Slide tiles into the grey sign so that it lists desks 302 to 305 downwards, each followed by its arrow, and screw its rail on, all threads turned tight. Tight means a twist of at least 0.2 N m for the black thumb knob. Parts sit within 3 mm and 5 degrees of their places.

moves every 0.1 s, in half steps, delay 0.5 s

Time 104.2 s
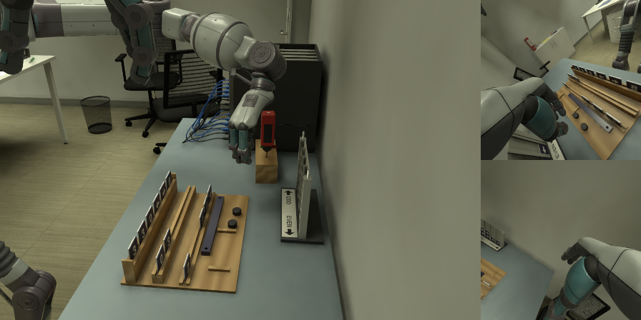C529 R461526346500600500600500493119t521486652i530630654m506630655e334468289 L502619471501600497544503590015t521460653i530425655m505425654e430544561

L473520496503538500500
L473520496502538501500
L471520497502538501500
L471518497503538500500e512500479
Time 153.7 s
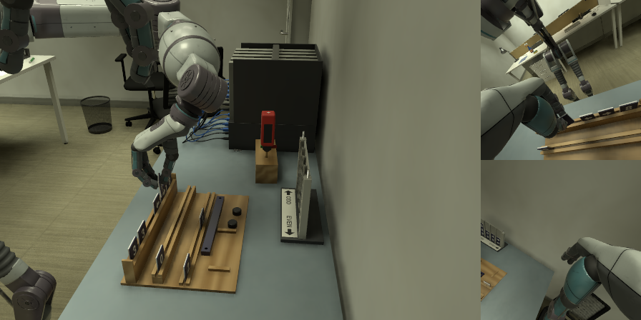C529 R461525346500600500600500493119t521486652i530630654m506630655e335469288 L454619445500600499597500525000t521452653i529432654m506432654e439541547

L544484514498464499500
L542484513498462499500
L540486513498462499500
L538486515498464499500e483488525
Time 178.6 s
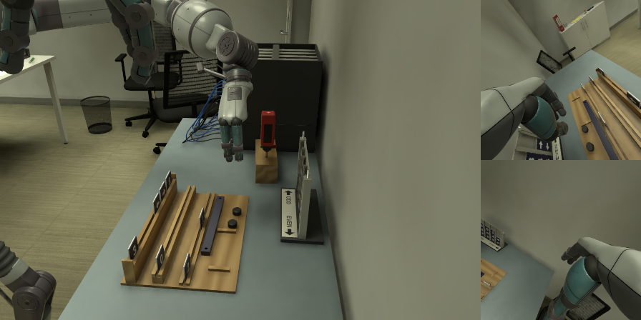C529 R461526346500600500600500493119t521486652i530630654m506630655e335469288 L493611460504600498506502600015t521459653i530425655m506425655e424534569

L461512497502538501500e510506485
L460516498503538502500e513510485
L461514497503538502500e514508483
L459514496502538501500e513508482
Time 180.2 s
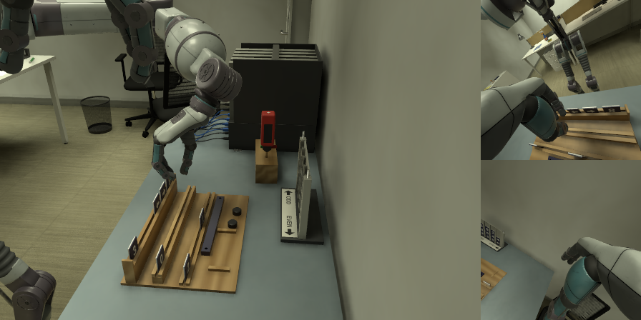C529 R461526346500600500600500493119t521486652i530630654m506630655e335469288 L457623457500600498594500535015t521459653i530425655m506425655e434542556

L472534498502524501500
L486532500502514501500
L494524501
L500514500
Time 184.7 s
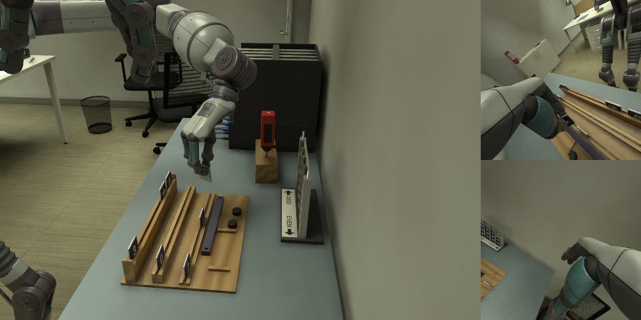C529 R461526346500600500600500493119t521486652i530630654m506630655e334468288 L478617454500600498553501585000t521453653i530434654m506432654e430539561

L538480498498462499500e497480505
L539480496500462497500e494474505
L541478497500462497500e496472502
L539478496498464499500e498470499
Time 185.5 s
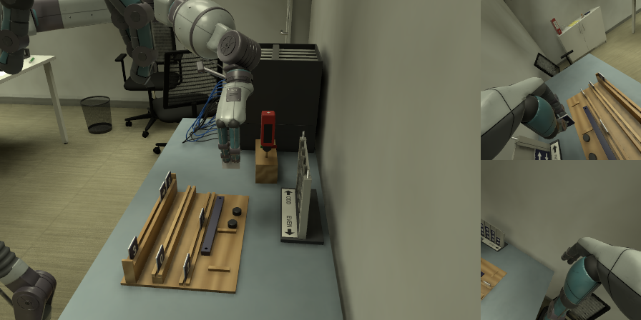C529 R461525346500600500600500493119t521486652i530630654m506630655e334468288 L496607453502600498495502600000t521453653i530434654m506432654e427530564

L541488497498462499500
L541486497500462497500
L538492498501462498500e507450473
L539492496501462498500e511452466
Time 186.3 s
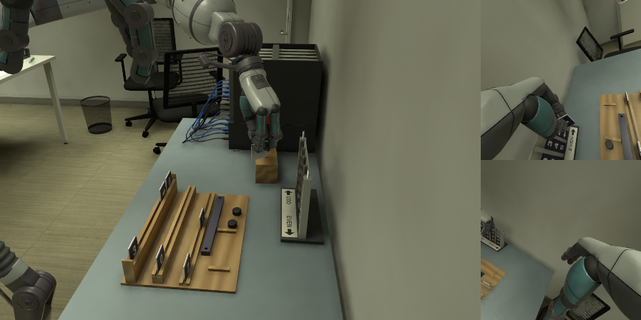C529 R461526346500600500600500493119t521486652i530630654m506630655e335468288 L514600452503600498442503582000t521453653i530434654m506432654e429514558

L537510499500462500500e518512474
L541502497498462499500e517500468
L539506496500462500500e518498464
L541504497501462498500e519496459
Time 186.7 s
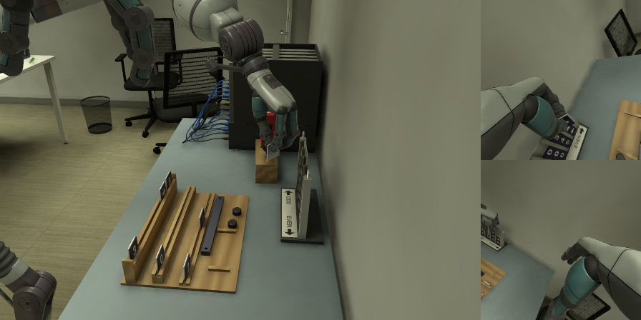C529 R461526346500600500600500493119t521486652i530630654m506630655e334469288 L522599451503600498424504565000t521453653i530434654m506432654e431508553

L539506496501464498500
L534514497501468498500t502487496i499509497
L526522498501472498500
L517526500503482500500
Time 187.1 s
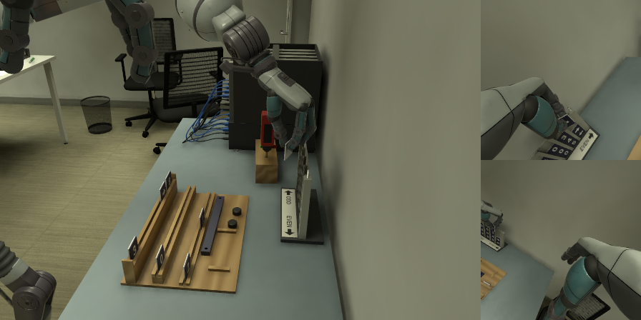C529 R461526346500600500600500493119t521486652i530630654m506630655e335469288 L531599451503600498407504538000t521453653i530434654m506432654e436508545

L507526500502492501500
L503518500500498500500
L500510500
hold
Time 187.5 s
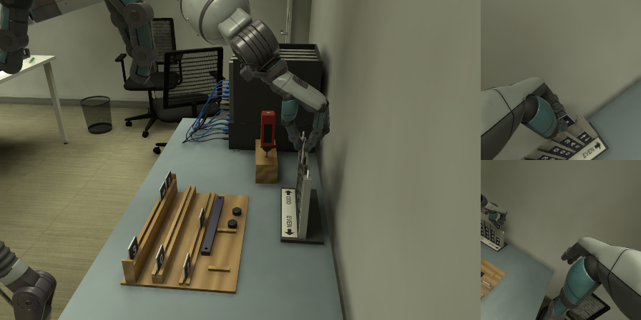C529 R461526346500600500600500493119t521486652i530630654m506630655e334469288 L539600450504600499401504516000t521453653i530434654m506432654e439509538

hold
hold
L500504503497498498500
L500508503493496495500e497502508
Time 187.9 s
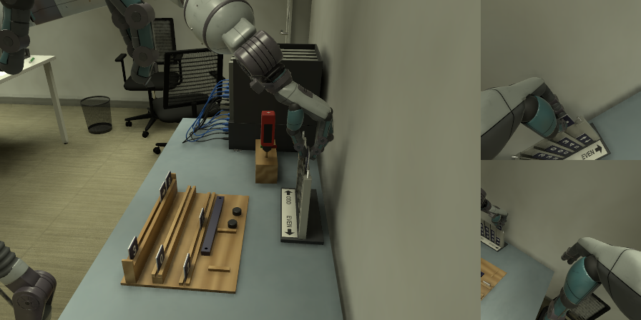C529 R461526346500600500600500493119t521486652i530630654m506630655e334469288 L541605450504600500400504507000t521453653i529433655m506432654e441512535

L500512503
L500510500
L500516500
L500516500
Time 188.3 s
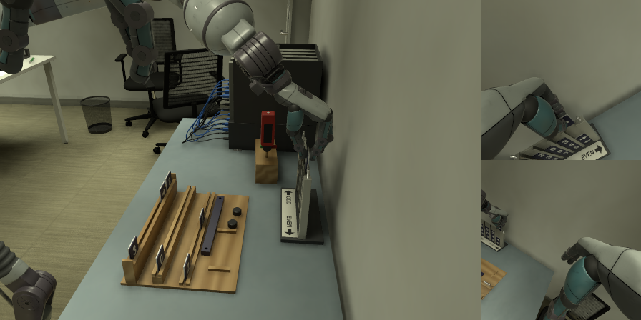C529 R461526346500600500600500493119t521486652i530630654m506630655e334469288 L541605450504600499400504507000t521453653i529433655m506432654e441512535

L500518500
L500518500
L500512500
L500508500498500499500
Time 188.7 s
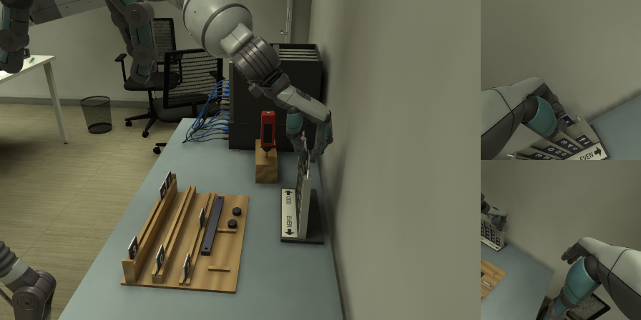C529 R461526346500600500600500493119t521486652i530630654m506630655e335468288 L541608450506600497400506506000t521453653i529433655m506432654e441513536

hold
hold
L500500500
hold
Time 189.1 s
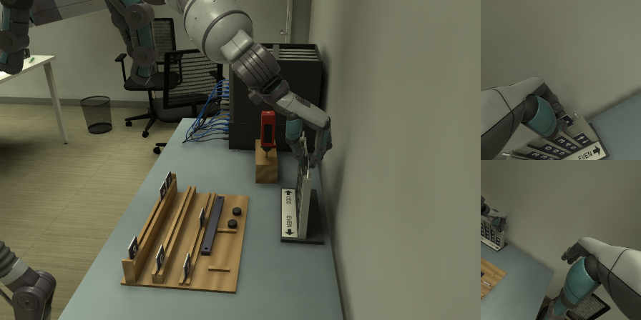C529 R461526346500600500600500493119t521486652i530630654m506630655e334468288 L541612450506600497400506506000t521453653i529433655m506432654e442516536

Lt502490497i500507497m500503499
Lt501497499i500502499m500501500
Lt500501500i500499500m500499500
hold
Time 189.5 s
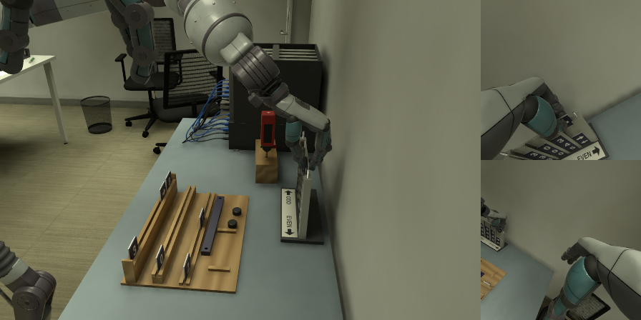C529 R461526346500600500600500493119t521486652i530630654m506630655e334468288 L541612450507600496400507505000t521453653i529433655m506432654e442516536

Lt500501500i500499500
Li500499500m500499500
Lt500503500i500497500m500497500
Lt500505500i500494500m500494500
Li500494500
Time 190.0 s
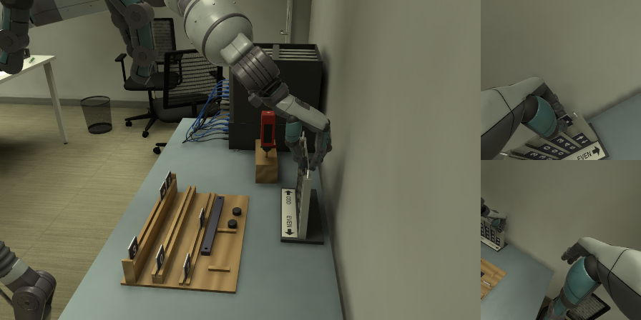C529 R461526346500600500600500493119t521486652i530630654m506630655e334468288 L541612450507600496400507505003t521455653i530432655m506431655e442516536

Lt500502500
hold
Lt500499500
L500498500
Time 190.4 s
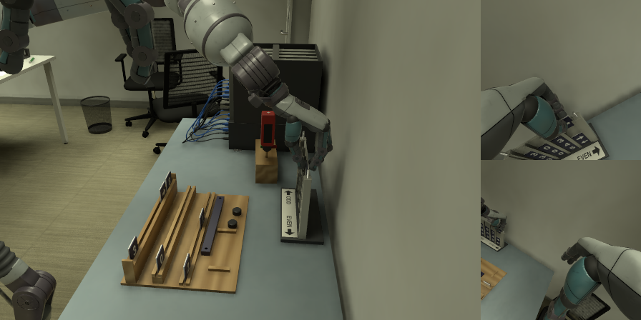C529 R461526346500600500600500493119t521486652i530630654m506630655e334468288 L541612450507600496400507505009t521458653i530429655m506428654e442516536

L500490500
L498478499e496484502
L494462498500506500500e493470503
L486450495502512501500e487470515
L475452490501522498500e482472526
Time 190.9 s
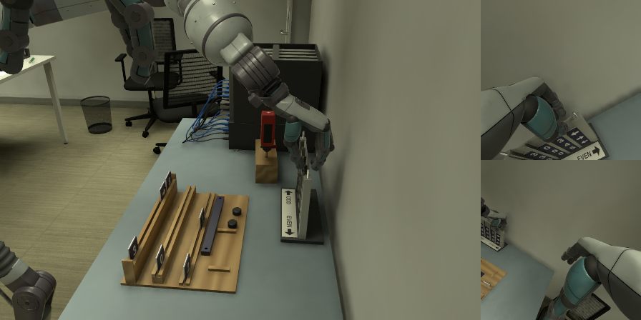C529 R461526346500600500600500493119t521486652i530630654m506630655e334468288 L541612450507600496400507505015t521459653i530425655m506425654e442516536

L460474487502532501500
L459484486502538501500
L460494484500540500500
L459500486500540500500
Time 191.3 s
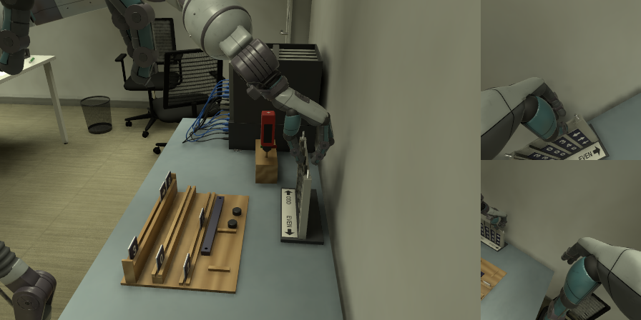C529 R461526346500600500600500494119t521486652i530630654m506630655e334469288 L540605450507600496401507510014t521459653i530425655m506425654e440511538

L457500485500538500500e488494521
L455502483500538500500e489496519
L458500483502540501500
L455504483502540501500
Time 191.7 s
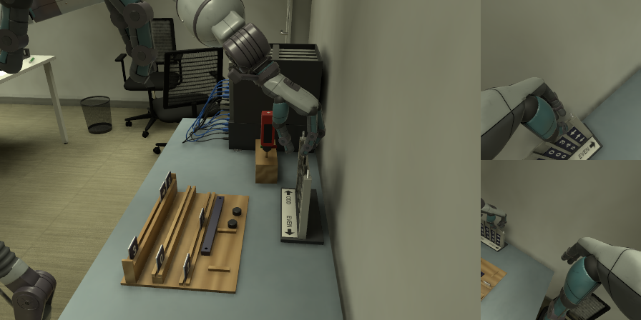C529 R461526346500600500600500493119t521486652i530630654m506630655e334469288 L531601447506600496407507535014t521459653i530425655m506425654e437509544

L458500483500540500500
L459506486500538500500
L457508485502538501500
L457510485502540501500
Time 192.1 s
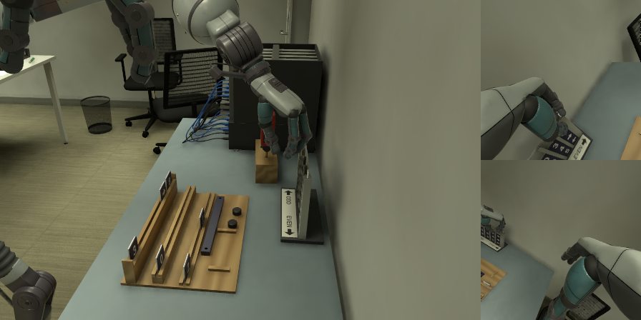C529 R461526346500600500600500493119t521486652i530630654m506630655e334469288 L523601444506600495418507557014t521459653i530425655m506425654e435508547

L457510485500540503500
L458512483499538502500e501542508
L458514483500538500500
L458514483502540501500
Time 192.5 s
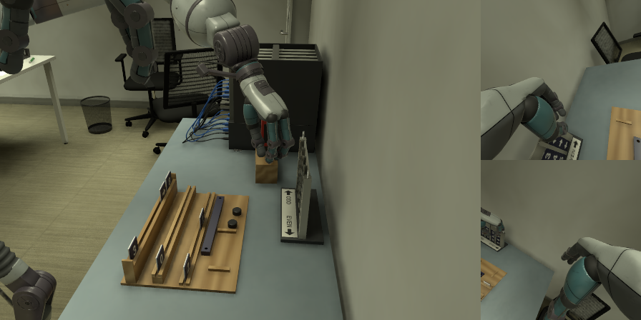C529 R461526346500600500600500493119t521486652i530630654m506630655e334469288 L513601440505600495441507580014t521459653i530425655m506425654e433514552

L454522485502540501500
L458518483502538501500
L458516483502538501500
L458516483502538501500e510528485
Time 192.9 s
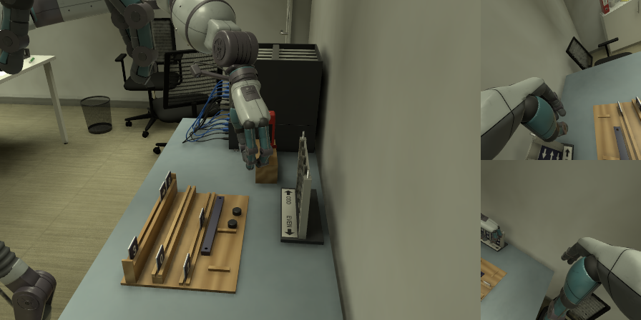C529 R461525346500600500600500494119t521486652i530630654m506630655e334468288 L504603436504600494466507594014t521459653i530425655m506425654e434522554

L457518485502538501500e511524484
L458518483502538501500e514524480
L458518483502538501500e513526478
L458514483502540501500e513522475
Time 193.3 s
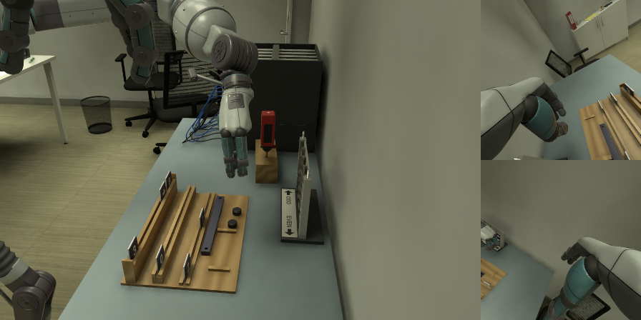C529 R461526346500600500600500493119t521486652i530630654m506630655e334468288 L496606433503600495491505599014t521459653i530425655m506425654e435530554

L458514483502540501500e513518475
L457520482502538501500e515518472
L458518483503538500500
L458514483503538500500
